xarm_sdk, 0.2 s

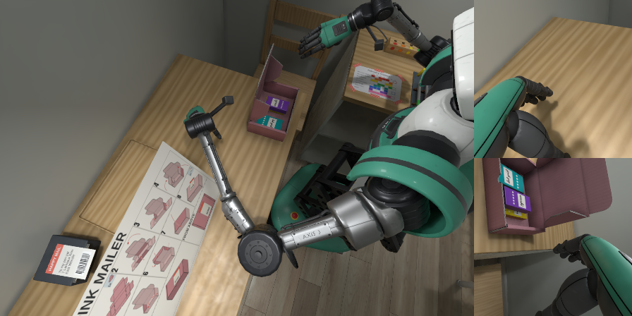R 464 -206 967, 42 -15 -90, 39 92 2, 96, tips 15 -13 123, 21 105 124, 4 107 125, -13 107 121, -28 104 103. L 573 263 885, -12 -27 -96, -98 18 7, 96, tips 15 13 123, 20 -104 125, 4 -106 125, -12 -106 122, -28 -104 102. Base. Camera 243 507 1570, 23 -29 -93, -75 -67 2
right.set_servo_cartesian([464.4, -205.6, 967.2, 178.5, 26.2, 156.6])
right.set_gripper_position(850)
right.move_thumb(15.1, -12.6, 122.9)
right.move_index(21.2, 105.3, 124.4)
right.move_middle(4.1, 106.6, 125.4)
right.move_ring(-12.6, 106.7, 121.1)
right.move_little(-27.9, 103.6, 102.6)
left.set_servo_cartesian([572.7, 263.0, 885.5, 175.6, -16.4, -99.3])
left.set_gripper_position(850)
left.move_thumb(15.3, 12.6, 122.9)
left.move_index(20.4, -104.2, 124.7)
left.move_middle(3.8, -105.9, 125.3)
left.move_ring(-12.4, -106.5, 122.0)
left.move_little(-28.2, -103.7, 102.4)
base.move(0.0, 0.0, 0.0)

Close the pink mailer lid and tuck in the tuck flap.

right.set_servo_cartesian([460.5, -206.6, 968.9, 178.3, 26.5, 156.5])
right.move_thumb(15.7, -12.3, 122.7)
right.move_index(21.5, 104.7, 124.6)
right.move_middle(4.1, 106.8, 125.4)
right.move_ring(-12.6, 106.8, 121.1)
right.move_little(-28.1, 104.9, 102.3)
left.set_servo_cartesian([569.2, 262.1, 888.3, 175.9, -16.3, -99.3])
left.move_thumb(15.4, 12.2, 123.0)
left.move_index(20.6, -106.3, 123.9)
left.move_middle(3.8, -106.2, 125.3)
left.move_ring(-12.5, -106.8, 122.0)
left.move_little(-28.0, -104.5, 101.9)
base.move(-31.4, -8.7, -0.7)
